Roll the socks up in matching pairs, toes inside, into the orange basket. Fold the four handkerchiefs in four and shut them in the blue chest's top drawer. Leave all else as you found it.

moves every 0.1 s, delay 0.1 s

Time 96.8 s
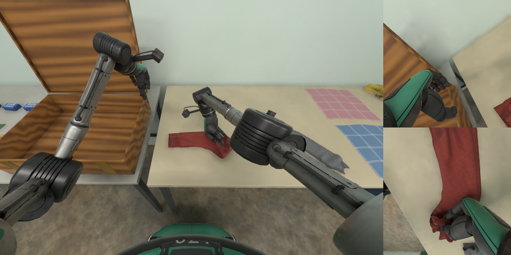C549 R536627337562531428480595524000t515536624i521550626m505548625r488547622l472549610e540559296 L459582368500600500507500400050t515486624i521421625m504420625r488420621l473418609e425579281 E500545

hold
hold
hold
hold
hold
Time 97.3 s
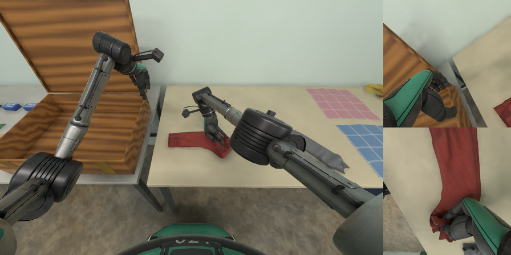C549 R536627337562531428480595524000t515536624i521550626m505548625r488547622l472549610e540559296 L459582368500600500507500400050t515486624i521421625m504420625r488420621l473418609e425579281 E500545

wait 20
R500500501500500501500t505541477i497475487m501490494r500501500l500501500
R499500502501501501500t503525489i498489494m500499497r499507501l499507500
R498499502501501501500t501503498i500506499m500512500r500513500l499513500e508502501
R498499501501500502500t500493500i500511499m501516502r500512500l499515500e519506503
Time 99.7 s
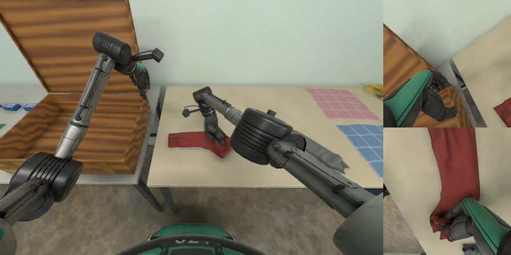C549 R536627338561532428479595525000t515538624i520552626m503550624r487551622l472553610e540559296 L459582368500600500507500400050t515486624i521421625m504420625r488420621l473418609e425579281 E500545

R500499501501500502500t500489501i501512499m501515501r501509499l501509500
R500499500502500501500t500490501i500510500m501508501r500506500l501506500
R500499500502500501500t500496500i500504500m501505500r500504500
R499499501t501500500i500499500
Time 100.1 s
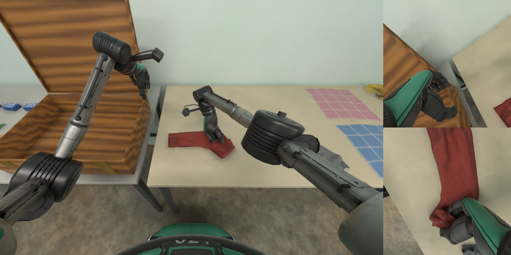C549 R535627338561535429477594527022t515528624i521566625m504564625r488563621l472566610e547561297 L459582368500600500507500400050t515486624i521421625m504420625r488420621l473418609e425579281 E500545

R499499501501501502500t500501500
R498499501t500499500i500501500m500504500r500502500l500502500
R498500503503500503500e511499502
R496500505505500504500r500502500
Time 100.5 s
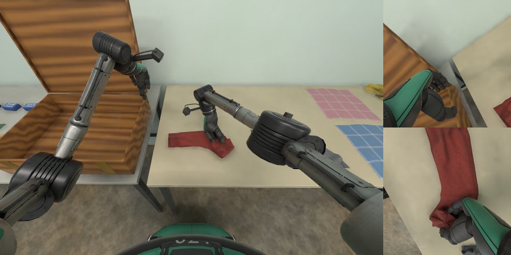C549 R535627339559538429475593529023t515528624i521565625m504567625r488566621l472568610e550562297 L459582368500600500507500400050t515486624i521421625m504420625r488420621l473418609e425579281 E500545

R496500505506500505500
R495500505506500505500
R496499506506500505500
R495499506506500505500m500500501
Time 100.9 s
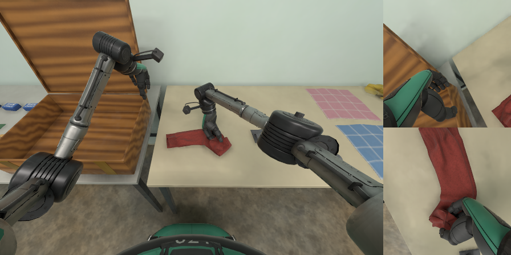C549 R533627341557548433469588537025t515527624i521566625m504569625r488567621l472569610e557562298 L459582368500600500507500400050t515486624i521421625m504420625r488420621l473418609e425579281 E500545

R495500506505501505500
R496500506506501505500t500497500i500503500m500501500r500503500l500503500
R495497506507500505500
R495495506507500506500
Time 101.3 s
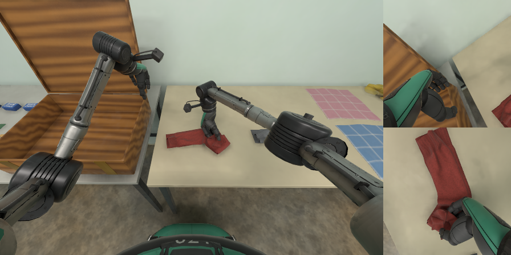C549 R530627344552558437463581544027t515526624i521568625m504569625r487569621l472570610e561562297 L459582368500600500507500400050t515486624i521421625m504420625r488420621l473418609e425579281 E500545

R494494506507500507500
R495494506508500507500
R495494507508500506500
R495494506508500507500t500496500i500503500m500503500r500503500l500504500
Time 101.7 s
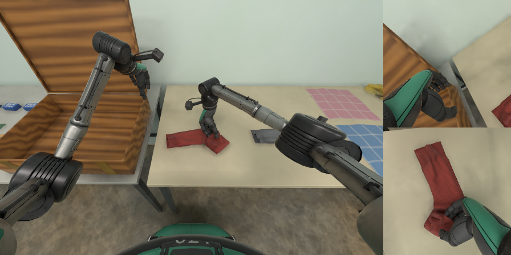C549 R528625347546569445455572553030t515524624i521569625m504570625r487570621l472571610e568563297 L459582368500600500507500400050t515486624i521421625m504420625r488420621l473418609e425579281 E500545

R498491502509500508500t500491500i500509500m500509500r500509500l500509500
R503488497511500509500t500486500i500514500m500513500r500514500l500514500
R505486495512501510500m500511500e539502487
R505485494511501510500t500493500
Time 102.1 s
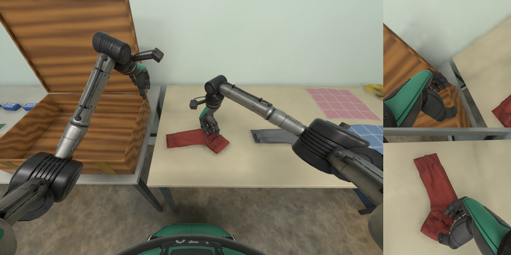C549 R527622348537582456447557562052t515514624i521581625m504581625r487581622l472584610e578565294 L459582368500600500507500400050t515486624i521421625m504420625r488420621l473418609e425579281 E500545

R504485494511500509500
R504486494511500509500
R505486495511500510500
R505486495511500510500
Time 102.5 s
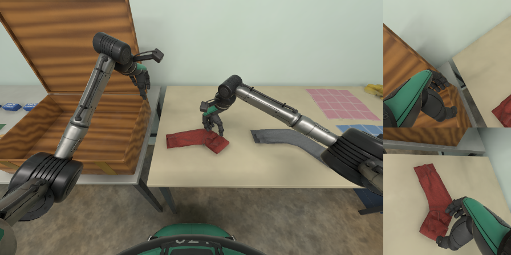C549 R529616346525592471441538571060t515509624i521584625m504584625r487585621l472587610e593566288 L459582368500600500507500400050t515486624i521421625m504420625r488420621l473418609e425579281 E500545

R505486495511500510500
R504488494510500509500
R503492496506500506500
R501497499
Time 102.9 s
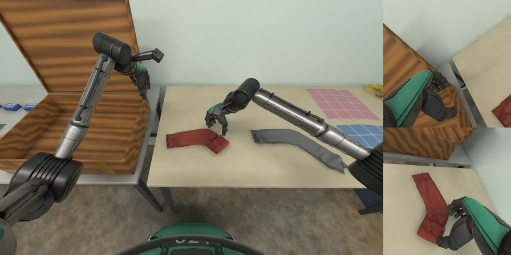C549 R530611345512598486437518575060t515509624i521584625m504584625r487585621l472587610e603566279 L459582368500600500507500400050t515486624i521421625m504420625r488420621l473418609e425579281 E500545

R500500500500500500500
hold
hold
R505505496504500504500t500505500i500497500m500497500r500497500l500499500
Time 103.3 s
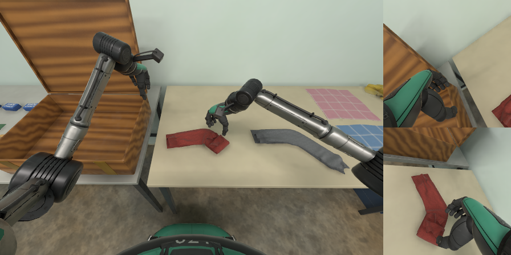C549 R530611345511599487436517575060t515509624i521584625m504584625r487585621l472587610e605566278 L459582368500600500507500400050t515486624i521421625m504420625r488420621l473418609e425579281 E500545

R509511492508499507500t500507500i500494500m500495500r500495500l500496500
R512514490510499508500m500495500r500495500
R512514491511499509500t500501500i500500501m499500500r500496500l500496499
R512514491511499509500t501508499i500496500m500498499l500497499
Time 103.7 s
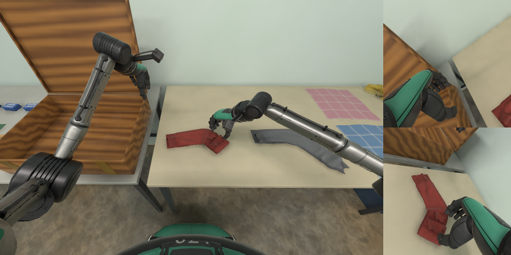C549 R533615342501600498435502576049t515515624i521579625m504580625r487580622l472582610e611567271 L459582368500600500507500400050t515486624i521421625m504420625r488420621l473418609e425579281 E500545

R512514490511499509500t500501500i500498500m500498500l501500500
R512514490510499509500t500506500i500496500m500497500l500499500
R511515491509499508500t500498500i500499500r500499500l500498500
R506516494506499505500m500498500
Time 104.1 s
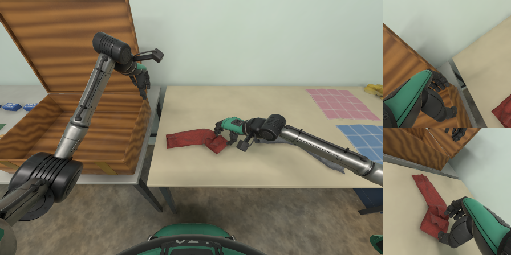C549 R537621339489599511434485574043t515519624i521576625m504578625r487578622l473581609e619566258 L459582368500600500507500400050t515486624i521421625m504420625r488420621l473418609e425579281 E500545

R502517498t500497500i500501500m500499500
R500517500
R499516501
R499510500
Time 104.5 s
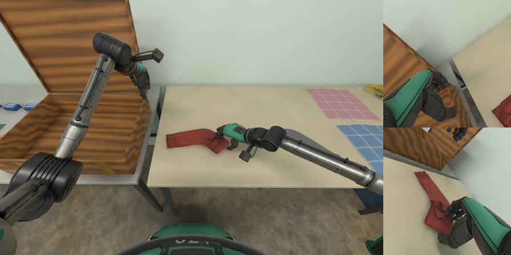C549 R538628338485597516435478572044t515517624i521576625m504576625r488577622l472579609e620567254 L459582368500600500507500400050t515486624i521421625m504420625r488420621l473418609e425579281 E500545

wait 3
R500500500
hold
R500501500
R500502500
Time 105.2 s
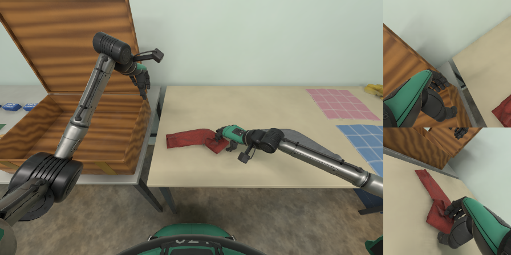C549 R538630338485597516435478572044t515517624i521576625m504576625r488577622l472579609e620569255 L459582368500600500507500400050t515486624i521421625m504420625r488420621l473418609e425579281 E500545

R500503500
R500504500
R500504500
R501504500
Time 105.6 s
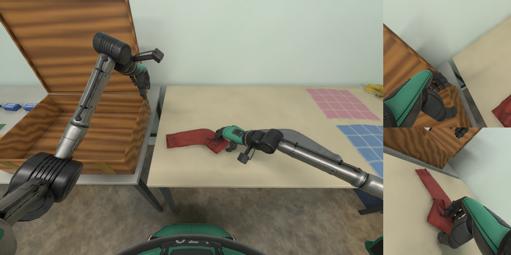C549 R538631338485597516435478572044t515517624i521576625m504576625r488577622l472579609e619569255 L459582368500600500507500400050t515486624i521421625m504420625r488420621l473418609e425579281 E500545

R501504500
R500504499
R500500500
hold
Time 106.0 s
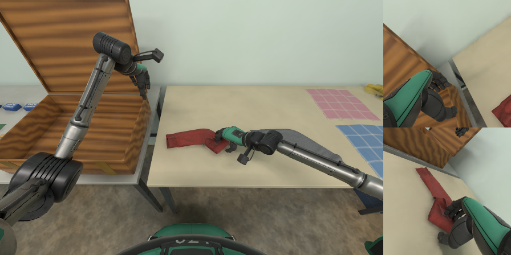C549 R538633339485597516435478572044t515517624i521576625m504576625r488577622l472579609e619570255 L459582368500600500507500400050t515486624i521421625m504420625r488420621l473418609e425579282 E500545

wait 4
Ri500499500l500499500
R499500500t500505500i500495500m500495500r500495500l500494500
R498500500500500499500
R498499501i500495500m500495500r500495500l500495500
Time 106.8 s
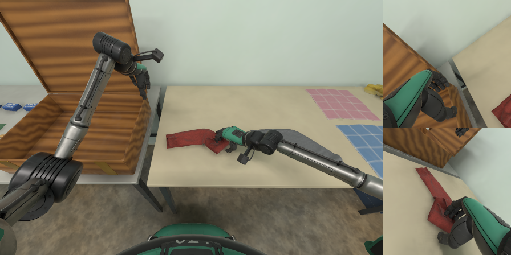C549 R538633339485598516435478572042t515518624i521575625m504575625r488576622l472577609e619570255 L459582368500600500507500400050t515486624i521421625m504420625r488420621l473418609e425579281 E500545

R498499501499500499500t500503500i500495500m500495500r500495500l500497500
R498499502t500503500
R498500501499500499500t500503500
R498500501499500499500t500505499i500497499r500496500l500496500
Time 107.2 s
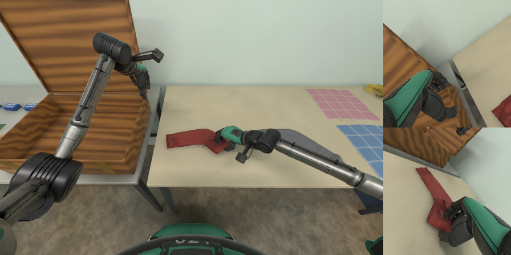C549 R538632339486598516434479573031t515523624i521569625m504569625r488569622l472571609e618570256 L459582368500600500507500400050t515486624i521421625m504420625r488420621l473418609e425579281 E500545

R498500501499500499500t501517496i500490498m500495499r500494500l500494500
R498500501499500499500t502525492i500485496m500493498l500494500
R499500502499500499500t502524492i499486496m500492498r500496500l501496500
R499499502497500497500t503525488i499483494m500490497r500496500l501496500
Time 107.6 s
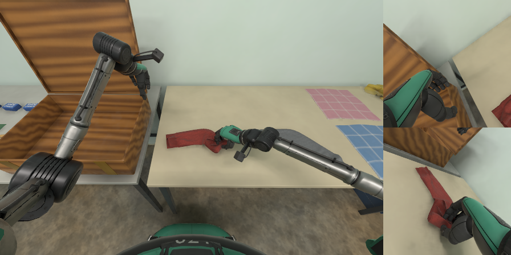C549 R537632339488598514434481573009t516538621i521560624m504564624r488564622l472566609e617571257 L459582368500600500507500400050t515486624i521421625m504420625r488420621l473418609e425579281 E500545

R498499502496500496500t503521490i499485494r500496500l500496500
R498499502495500496500t503517492i500485495m501493498r500496500l500496500
R499499502495500496500t502512495i500488496m501494499r500496500l500496500
R498499501495500495500t501507498i499490498m500496500
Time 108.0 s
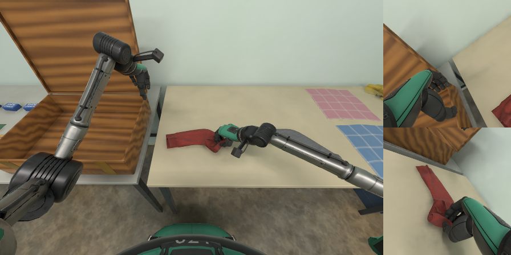C549 R536632340492599509433488574003t516542620i521560624m504560624r488559622l472561609e616571260 L459582368500600500507500400050t515486624i521421625m504420625r488420621l473418609e425579281 E500545

R498498502495500495500t500503500i499493499r500497500l500497500
R498499502495500496500t500501501i499494499r500497500
R498499502495500496500t500500501i500495499m500498500r500497500l500498500
R499499501495500495500t500500501i500497499l500498500
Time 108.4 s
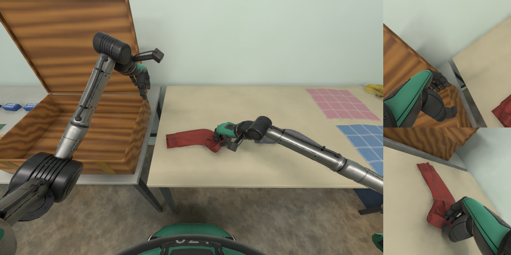C549 R536632341499600502433498574004t516539622i521558625m504558624r488555622l472557609e613571264 L459582368500600500507500400050t515486624i521421625m504420625r488420621l473418609e425579281 E500545

R498498501495500496500t499500500
R499499501497500497500i500498500r500499500l500498500
Rt500499500r500499500
Ri500499500
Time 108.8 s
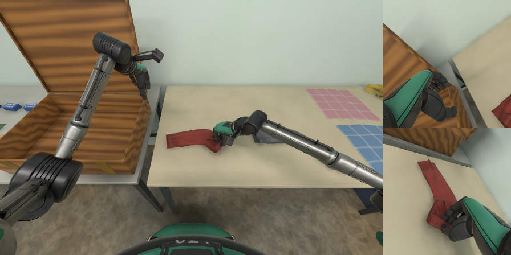C549 R536631341504600496433506574006t515536624i521557625m504558625r488553622l472555609e611572267 L459582368500600500507500400050t515486624i521421625m504420625r488420621l473418609e425579281 E500545

Rr500499500
hold
R500501500501500501500r500501500l500501500
R501501499503500503500t500499500i500502500m500502500r500505500l500505500
R501502499505500505500t500498500i500504500m500503500r500509500l500506500
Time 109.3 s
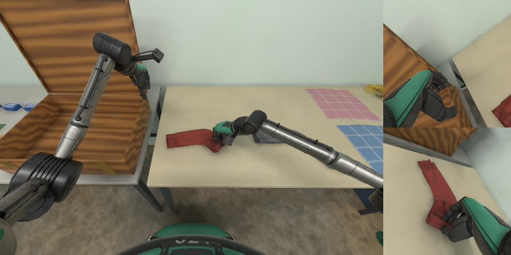C549 R536631341505600496433506574007t515535624i521556625m504557625r488552622l472554609e611572267 L459582368500600500507500400050t515486624i521421625m504420625r488420621l473418609e425579281 E500545

R501502499505500505500i500505501m500504501r500508500l501507500
R501502499505500505500t500498500i500504500r500505500l500506500
R501502499505500505500i500504500m500503501l500504500
R501503499505500505500i500503500
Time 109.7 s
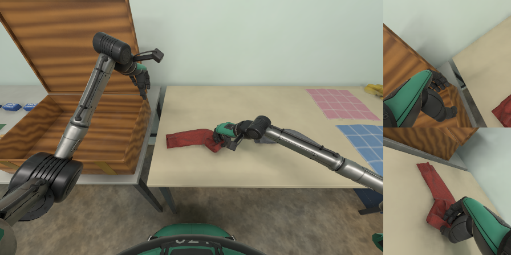C549 R536632341498600502433497574012t515533624i521560625m504560625r488561622l473561609e613572263 L459582368500600500507500400050t515486624i521421625m504420625r488420621l473418609e425579281 E500545

R501502499505500505500t500500501
R500502499504500504500r500499500l500499500
Rt500505499i500499500m500499500r500495500l500495500
R500502500t501510497i500495499m500497500
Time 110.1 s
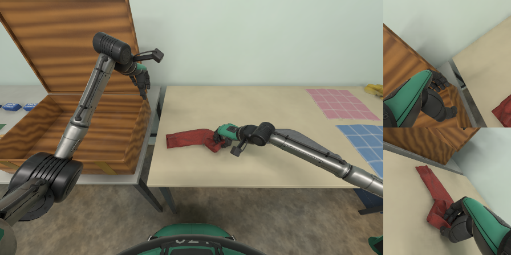C549 R536632341491599510434486574015t515532625i521562625m504561625r488561622l472564609e615572260 L459582368500600500507500400050t515486624i521421625m504420625r488420621l473418609e425579281 E500545

Rt501508497i500496499r500496500l500496500
Rt500503499i500498500m500499500
Rt500505498i500497499m500498499
Rt502519492i499489496m501494497
Rt505533483i499481492m501490496
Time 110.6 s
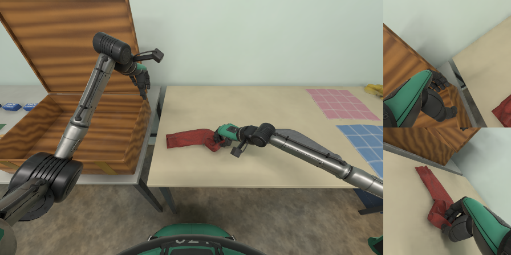C549 R536633341490599511434485573005t515539622i521559625m504559624r487556622l472558609e615572259 L459582368500600500507500400050t515486624i521421625m504420625r488420621l473418609e425579281 E500545

Rt505535480i499479491m501489496
Rm500489495r500499500l500499500
R500502500t505534479i499477490m500487495r500498500l500498500
Rt505535479
Rr500498500l500498500
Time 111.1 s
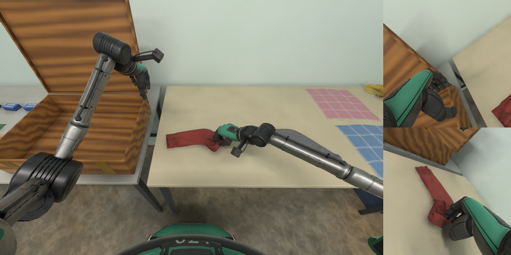C549 R536633341490599511434485573002t515542622i520560625m504559625r487555622l472557609e615572259 L459582368500600500507500400050t515486624i521421625m504420625r488420621l473418609e425579281 E500545

Ri503475489m501487494r500498500
hold
hold
Rt507535478l501499500
Rm502486494
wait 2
R500499500496500496500t506536478
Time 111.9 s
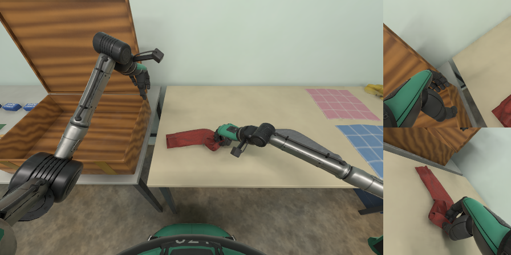C549 R536633341490599511434485573002t515542622i519560625m504558625r487553622l473554609e615572259 L459582368500600500507500400050t515486624i521421625m504420625r488420621l473418609e425579281 E500545

R499497501493500494500
R499496502492500493500
R498495502492500492500r500499500
R498494502491500492500
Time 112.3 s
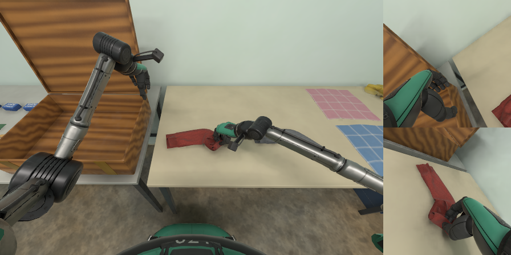C549 R536631341498600502433497574001t515542622i519560625m504558625r487553622l473554609e613572263 L459582368500600500507500400050t515486624i521421625m504420625r488420621l473418609e425579281 E500545

R498494502491500493500i501474489
R499495502492500493500
R498495502492500492500l500499500
R497494503491500492500t506536478r500499500
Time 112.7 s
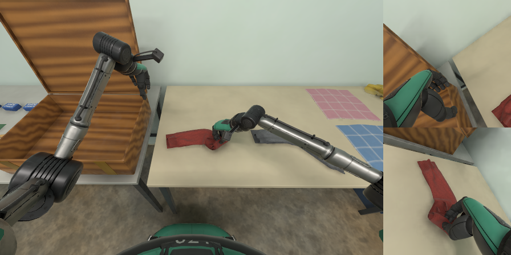C549 R536629341509599490433514573001t515544622i518560626m504558626r487552622l473554609e609571270 L459582368500600500507500400050t515486624i521421625m504420625r488420621l473418609e425579281 E500545

R496493504491500492500i501472487m500485493
R496493504490500491500l500499500
R496494504490500491500
R496494505491500491500t505535478m503486493r500499500
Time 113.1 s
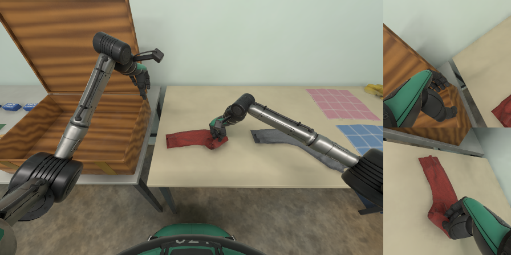C549 R535627342521595476436532570000t517545621i521561626m502556625r487551622l473553609e602570278 L459582368500600500507500400050t515486624i521421625m504420625r488420621l473418609e425579281 E500545

R496494504491500491500
R496493504490500491500
R496494504491500492500
R497496502494500495500
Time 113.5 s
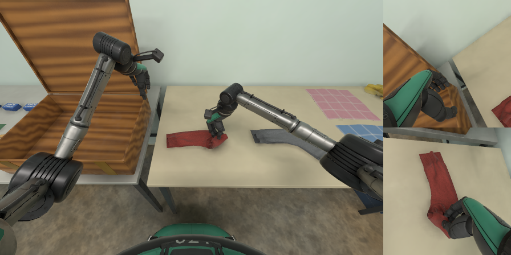C549 R533624344533587463442549564000t518545622i521561626m504556626r487550622l473553609e593568286 L459582368500600500507500400050t515486624i521421625m504420625r488420621l473418609e425579281 E500545

hold
hold
hold
hold
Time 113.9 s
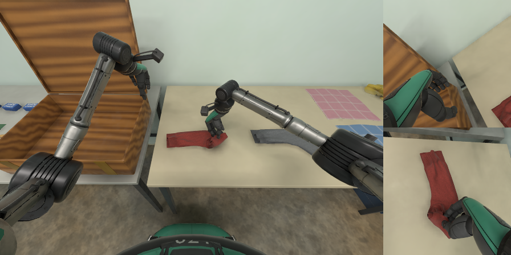C549 R533623344536585460443553563000t518545622i521561626m504556626r487550622l473553609e589567288 L459582368500600500507500400050t515486624i521421625m504420625r488420621l473418609e425579281 E500545

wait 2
R500499500 L500499500
R500498500e502501502 L500498500e500502502
Re503505503 Le500506505
Re504510504 Le500510508
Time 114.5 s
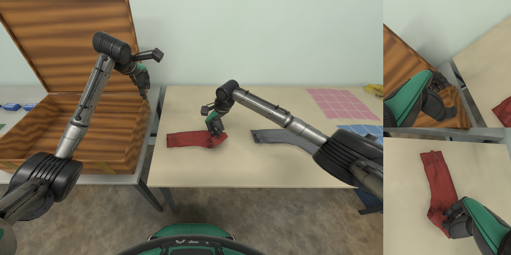C549 R533623344536585460443553563000t518545622i521561626m504556626r487550622l473553609e589567289 L459581368500600500507500400050t515486624i521421625m504420625r488420621l473418609e425579282 E500545

Re505513505 L500499500e501512510
Re505514505 Le501513511
Re504514505 L500499500e501512511
R500499500i498471487e503511505 Le501510509
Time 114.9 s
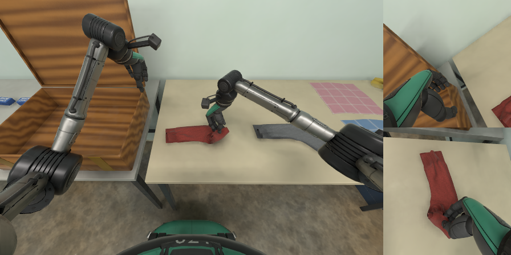C551 R533617342536585461443553563000t518545622i521561626m504556626r487550622l473553609e591566288 L459575366500600500507500400050t515486624i521421625m504420625r488420621l473418609e426578283 E500545

R500500500e501508504 L500500499
R500500500l500499500
Rm501486493
L500499500
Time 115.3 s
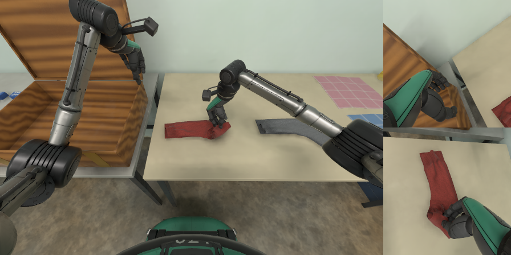C552 R533611339536585461443553563000t518546622i522561627m504556626r487550622l473552609e592563287 L459569363500600500507500400050t515486624i521421625m504420625r488420621l473418609e426575283 E500545

hold
hold
hold
R496499502497498497500
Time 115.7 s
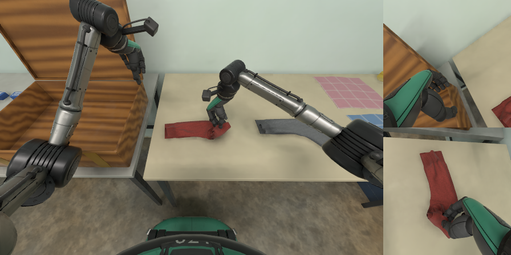C552 R533611339536585460443553563000t519546622i522561627m506556626r487550622l473552609e592563287 L459569364500600500507500400050t515486624i521421625m504420625r488420621l473418609e426574283 E500545

R493499504495495494500
R491498506494494493500
R492499505493494493500
R492498505493494493500
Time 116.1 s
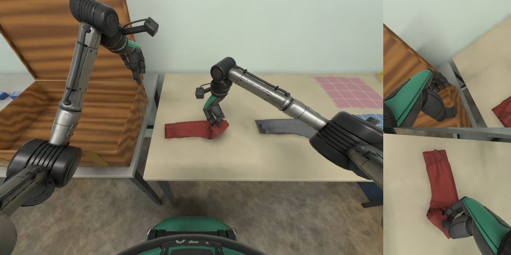C552 R531610341545578457444562555000t519546622i522561627m506556626r487550622l473552609e586562291 L459569364500600500507500400050t515486624i521421625m504420625r488420621l473418609e426574283 E500545

R492498505494494493500
R491499505494494493500
R491499505494494494500
R491501505495494494500
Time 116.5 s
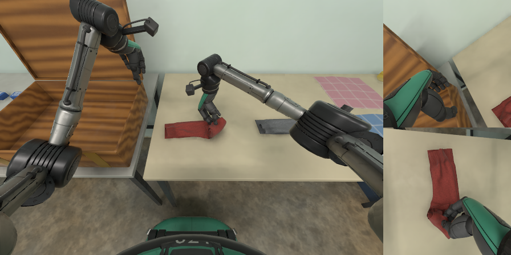C552 R528609343556569454447573543000t519546622i522561627m506556626r487550622l473552609e574559296 L459569364500600500507500400050t515486624i521421625m504420625r488420621l473418609e426574283 E500545

R491502505497494495500
R491503504497494495500
R491502504497494495500
R491503504497494495500
